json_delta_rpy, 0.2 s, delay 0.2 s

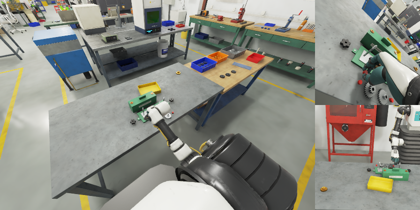R 465 -290 52, 1 0 -100, 100 0 1, 6, tips 15 34 124, 25 55 126, 6 55 125, -10 43 56, -22 42 51. Base. Head -36 47. Camera 55 -50 709, 55 -39 -74, -58 -81 0

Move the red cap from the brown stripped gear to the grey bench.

{"arm": {"position": {"x": -2.1, "y": 0.7, "z": -10.0}, "grip": 0.00, "middle": {"middle_x": 1.0, "middle_y": 1.2, "middle_z": 0.9}}}
